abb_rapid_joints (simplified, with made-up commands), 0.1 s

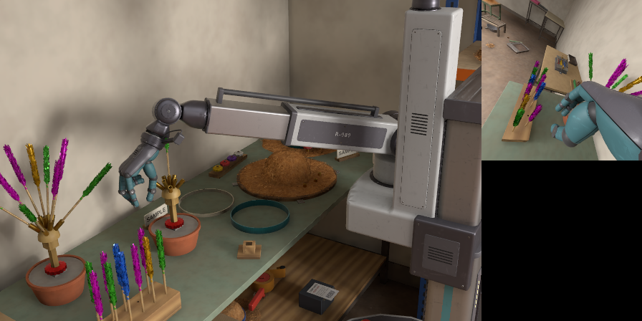R joints -48 103 195 17 -71 -17, 496 605 1064, -11 3 -99, 40 92 -1, 24, tips 15 28 122, 23 67 123, 6 67 123, -9 31 78, -18 33 70. Torso joints 607. Base. Camera -449 1475 1696, 54 -74 -40, -82 -57 -5
MoveAbsJ [-48.1,103.4,194.6,16.8,-70.5,-17.3], v10, fine, tool0;
g_MoveTo 24.0;
Set_thumb [14.6,28.2,122.4];
Set_index [23.5,67.2,123.2];
Set_middle [6.1,67.0,123.0];
Set_ring [-9.1,31.1,78.1];
Set_little [-18.5,32.6,69.8];
Set_torso [607.0];
Set_base [0.0,0.0,0.0];

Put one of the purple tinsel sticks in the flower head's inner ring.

MoveAbsJ [-52.0,102.1,201.2,14.4,-67.8,-21.6], v300, fine, tool0;
g_MoveTo 24.3;
Set_thumb [14.7,28.0,122.5];
Set_middle [6.1,67.1,123.0];
Set_ring [-9.1,31.0,77.5];
Set_little [-18.2,32.9,70.3];
Set_base [0.0,-0.1,0.0];
